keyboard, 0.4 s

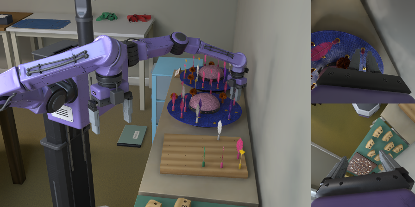R -122 526 912, 0 100 0, 79 0 61, 94. L 426 872 1785, 0 100 -1, 61 0 -79, 22. Base. Camera 965, 0 45 89, 100 0 0

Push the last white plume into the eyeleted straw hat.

L> r21
